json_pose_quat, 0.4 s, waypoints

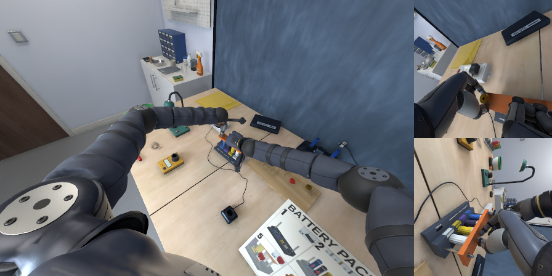R 647 147 114, 67 -7 -74, 12 99 1, 0, tips 15 37 124, 16 56 125, 6 44 74, -10 40 66, -21 39 60. L 689 245 119, 0 0 -100, -96 -29 0, 10, tips 15 -29 124, 16 -63 125, 7 -45 63, -10 -43 56, -22 -42 51. Base. Head 29 46. Camera 119 39 687, 61 33 -72, 48 -88 0
{"right": {"position": [0.647, 0.147, 0.114], "rotation": [0.362, 0.058, 0.930, -0.018], "gripper": 0.000, "thumb": [0.015, 0.037, 0.124], "index": [0.016, 0.056, 0.125], "middle": [0.006, 0.044, 0.074], "ring": [-0.010, 0.040, 0.066], "little": [-0.021, 0.039, 0.060]}, "left": {"position": [0.689, 0.245, 0.119], "rotation": [0.001, 0.804, -0.594, -0.001], "gripper": 0.010, "thumb": [0.015, -0.029, 0.124], "index": [0.016, -0.063, 0.125], "middle": [0.007, -0.045, 0.063], "ring": [-0.010, -0.043, 0.056], "little": [-0.022, -0.042, 0.051]}, "base": [0.000, 0.000, 0.000], "head": [0.498, 0.798]}

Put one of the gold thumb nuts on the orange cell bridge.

{"right": {"position": [0.646, 0.145, 0.106], "rotation": [0.353, 0.060, 0.933, -0.021], "gripper": 0.003, "thumb": [0.016, 0.034, 0.124], "index": [0.015, 0.061, 0.126], "middle": [0.006, 0.044, 0.075], "little": [-0.021, 0.039, 0.059]}, "left": {"position": [0.690, 0.245, 0.118], "rotation": [-0.002, 0.802, -0.598, 0.000], "gripper": 0.011, "thumb": [0.015, -0.025, 0.124], "index": [0.016, -0.067, 0.125], "middle": [0.007, -0.045, 0.065], "ring": [-0.010, -0.042, 0.058], "little": [-0.022, -0.041, 0.053]}}
